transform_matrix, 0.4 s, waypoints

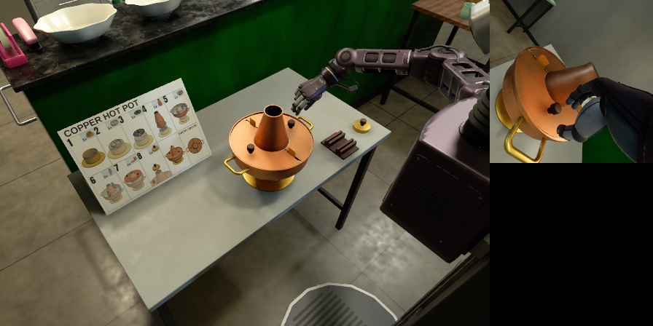R 544 -178 984, 28 21 -94, 0 98 22, 36, tips 12 15 104, 20 63 105, 5 64 105, -8 34 55, -18 33 50. Base. Camera -7 513 1694, 51 -42 -75, -63 -78 0
matrix: -0.959 0.003 0.285 0.544 0.064 0.977 0.206 -0.178 -0.277 0.215 -0.936 0.984; gripper: 0.036; thumb: 0.012 0.015 0.104; index: 0.020 0.063 0.105; middle: 0.005 0.064 0.105; ring: -0.008 0.034 0.055; little: -0.018 0.033 0.050
base: 0.000 0.000 0.000

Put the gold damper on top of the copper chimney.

matrix: -0.809 0.448 0.381 0.514 0.456 0.887 -0.074 -0.327 -0.371 0.114 -0.921 0.920; index: 0.020 0.064 0.105
